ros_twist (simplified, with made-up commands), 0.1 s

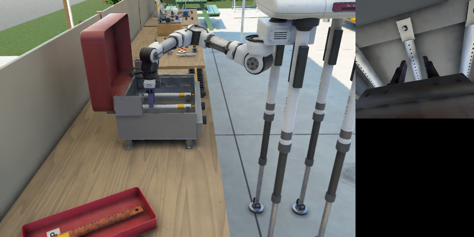R 733 104 106, 1 0 -100, 0 -100 0, 43. Base. Camera 553 1380 674, 4 -89 -45, -100 -3 -3

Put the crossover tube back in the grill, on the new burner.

twist: {linear: {x: -0.073, y: -0.161, z: 0.119}, angular: {x: 0.00, y: -0.02, z: 0.47}}
gripper: {position: 0.043}
cmd_vel: {linear: {x: 0.000, y: 0.000}, angular: {z: 0.00}}
